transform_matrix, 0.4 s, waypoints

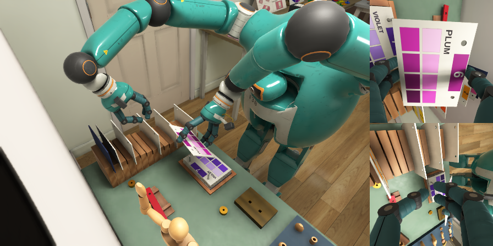R 508 -193 1011, -51 7 -86, -85 11 51, 7, tips 0 -12 145, 12 11 146, -12 11 146. L 401 -71 927, 63 -9 -77, 76 -8 64, 101, tips 0 61 145, 12 -57 146, -12 -57 146. Base. Camera 728 307 1472, -45 -58 -68, -78 62 -1
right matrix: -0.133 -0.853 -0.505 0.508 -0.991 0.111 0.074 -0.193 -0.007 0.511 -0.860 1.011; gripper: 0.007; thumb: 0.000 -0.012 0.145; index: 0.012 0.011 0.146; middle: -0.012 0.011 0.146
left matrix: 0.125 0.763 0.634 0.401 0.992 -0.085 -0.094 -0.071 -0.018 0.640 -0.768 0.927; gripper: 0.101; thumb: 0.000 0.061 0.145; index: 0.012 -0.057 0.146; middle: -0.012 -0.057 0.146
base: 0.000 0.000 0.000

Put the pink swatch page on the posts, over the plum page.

right matrix: -0.034 -0.994 -0.106 0.598 -0.999 0.033 0.012 -0.278 -0.009 0.106 -0.994 1.008; index: 0.012 0.012 0.146
left matrix: 0.038 0.970 0.242 0.368 0.999 -0.034 -0.021 -0.053 -0.012 0.242 -0.970 0.890; gripper: 0.086; thumb: 0.000 0.056 0.146; index: 0.012 -0.053 0.147; middle: -0.012 -0.052 0.147
